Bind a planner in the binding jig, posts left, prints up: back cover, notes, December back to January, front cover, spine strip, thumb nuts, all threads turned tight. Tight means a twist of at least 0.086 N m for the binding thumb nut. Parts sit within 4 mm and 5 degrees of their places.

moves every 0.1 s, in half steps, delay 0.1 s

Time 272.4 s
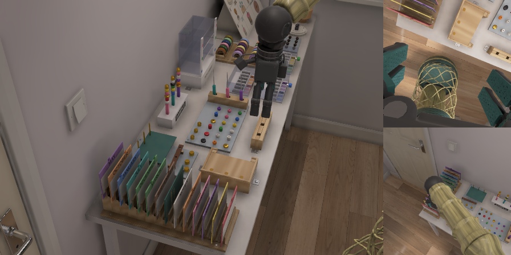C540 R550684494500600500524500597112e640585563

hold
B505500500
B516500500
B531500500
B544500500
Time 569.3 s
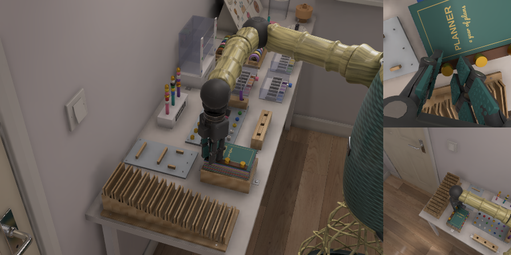C540 R519746510500600500571500430024e563699622

R500498500500444500500
R500500500500476500500
hold
hold
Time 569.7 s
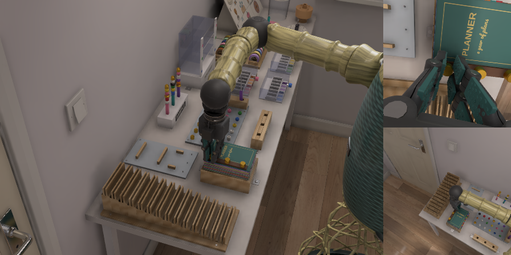C540 R519746510500600500587500450013e563699622

R500498500500518500500
R500498500500544500500e500500500
R500500500500572500500e500502500
R500500500500590500500e500502500
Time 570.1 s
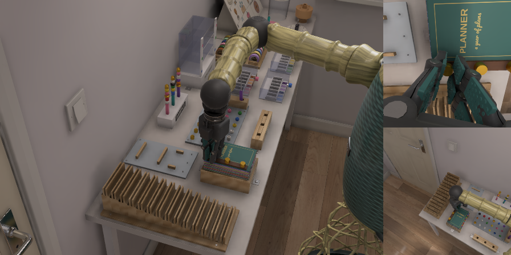C540 R519746510500600500568500426013e563699622

R500500500500598500500e500504500
R500500500500602500500e500504500
R500500500500602500500e500502500
R500500500500602500500e503504503
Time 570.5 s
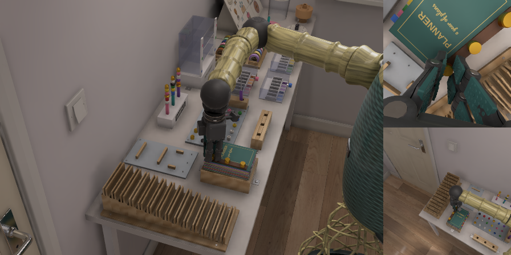C540 R519746510500600500500500400013e563700622

R500500500500602500500
R500500500500602500500e500498500
R500500500500602500500e500510500
R500500500500602500500
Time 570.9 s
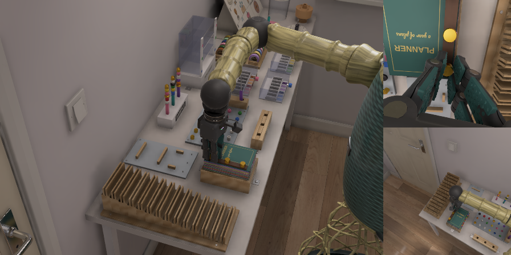C540 R519746510499600500431500428013e563700622

R500500500500600500500e500498500
R500500500500602500500e500506500
R500500500500602500500e500506500
R500500500500602500500e500500500
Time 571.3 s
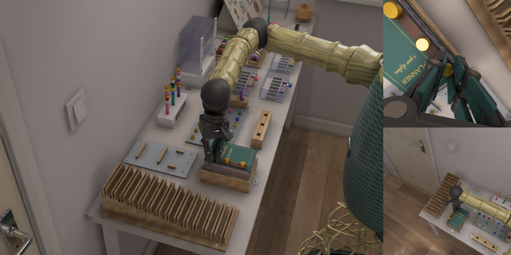C540 R519746510499600500400499495013e563700622

R500500500500602500500e500502500
R500500500500602500500e500504500
R500500500500602500500e500504500
R500500500500602500500e500502500
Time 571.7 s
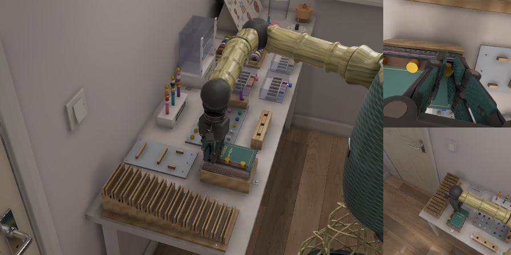C540 R519746510499600500424499565013e563701622

R500500500498602500500e502502502
R500500500498602500500e502502502
R500502500500602500500e500502500
R500502500500602498500e500504500
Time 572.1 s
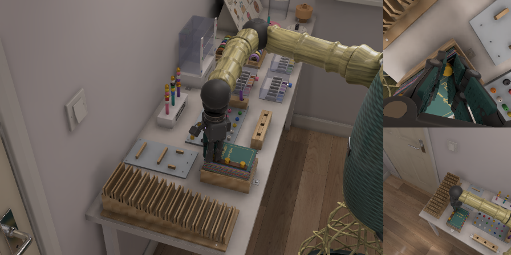C540 R519746510499600500490500600013e563701622

R500502500500602500500e500504500
R500502500500602500500e500504500
R500502500500602500500e503506503
R500502500500602500500e503506503
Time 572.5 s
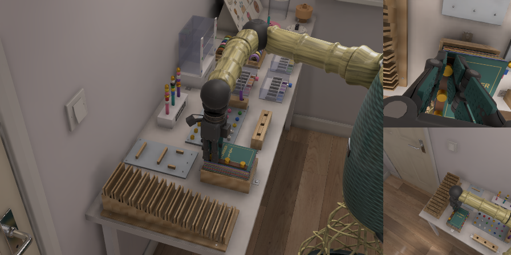C540 R519746510499600500561500579013e563702622

R500502500500598500500
R500502500500586500500e500504500
R500502500500570500500
R500502500500544500500
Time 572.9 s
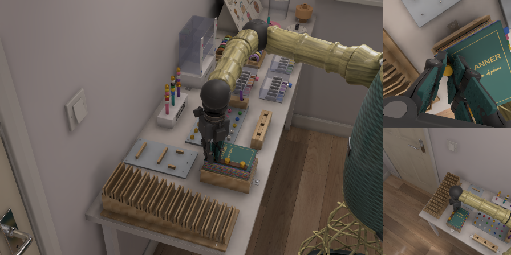C540 R519746510499600500596500529013e563702622

R500502500500524500500
R500502500500512500500e503510503
hold
R500502500500504500500
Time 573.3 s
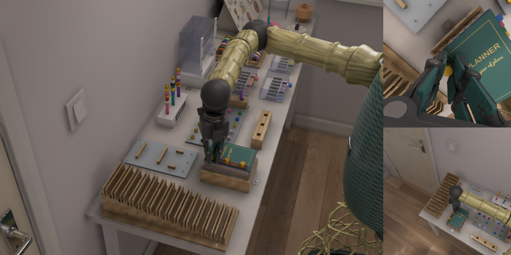C540 R519746510499600500598501519013e563703622

R500502500500504500500
R500502500500506500500
hold
hold
